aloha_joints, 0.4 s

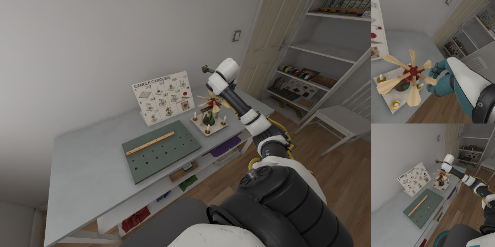R joints 21 58 104 22 -101 64, 441 -582 287, 4 -7 -100, 43 -90 8, 21, tips 15 29 124, 24 65 126, 7 65 125, -10 40 66, -22 39 59. Torso joints 361. Base. Head -36 45. Camera 71 -53 683, 56 -41 -72, -59 -81 1
[0.366, 1.020, 1.807, 0.389, -1.759, 1.109, 0.22, 0.015, 0.029, 0.124, 0.024, 0.065, 0.126, 0.007, 0.065, 0.125, -0.010, 0.040, 0.066, -0.022, 0.039, 0.059, 0.361, 0.000, 0.000, 0.000, -0.626, 0.779]

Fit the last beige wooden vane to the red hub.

[0.360, 1.039, 1.827, 0.417, -1.776, 1.125, 0.22, 0.015, 0.029, 0.124, 0.024, 0.065, 0.126, 0.007, 0.066, 0.125, -0.010, 0.040, 0.066, -0.022, 0.039, 0.059, 0.361, 0.000, 0.000, 0.000, -0.625, 0.778]
